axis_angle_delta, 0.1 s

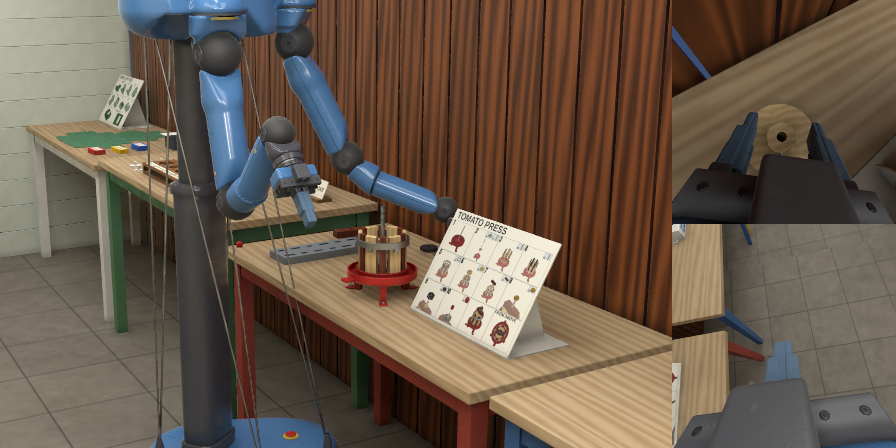R 460 -514 1143, 53 -41 -75, -61 -79 0, 0. L 666 315 827, 68 9 -73, 13 -99 -1, 60. Base. Camera 1344 -2433 1673, -38 89 -25, 92 39 0

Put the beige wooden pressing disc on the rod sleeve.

right position: 0.1 0.0 0.0
left position: 0.1 -0.1 -2.1; rotation: -0.75 -0.14 0.65 0.1
base: 0.0 0.0 0.0
